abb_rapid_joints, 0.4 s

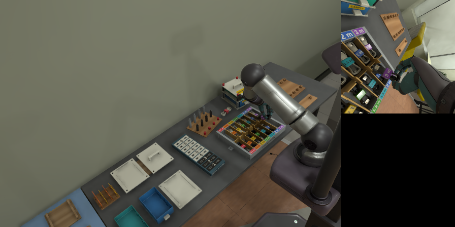R joints -6 61 -33 95 -21 37 79, 443 -259 138, -40 -1 -92, 11 -99 -3, 22, tips 16 29 124, 24 67 125, 6 66 125, -10 43 56, -22 42 51. Torso joints 824. Base. Camera -217 839 1298, 63 -40 -66, -62 -77 -12
MoveAbsJ [-5.6,60.6,-32.6,95.5,-21.0,37.0,79.5], vmax, fine, tool0;
g_MoveTo 22.3;
Set_thumb [16.0,29.2,123.7];
Set_index [23.8,66.6,125.4];
Set_middle [6.0,66.3,124.8];
Set_ring [-9.7,42.8,55.7];
Set_little [-21.9,41.7,50.6];
Set_torso [823.8];
Set_base [0.0,0.0,0.0];

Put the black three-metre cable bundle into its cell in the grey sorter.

MoveAbsJ [3.0,68.2,-32.8,87.5,-17.8,41.1,79.0], vmax, fine, tool0;
g_MoveTo 7.7;
Set_thumb [19.6,52.4,115.5];
Set_index [21.5,49.9,119.5];
Set_middle [5.4,55.7,120.6];
Set_ring [-9.8,43.0,55.7];
Set_little [-21.3,40.9,51.3];
Set_base [0.0,0.1,0.0];
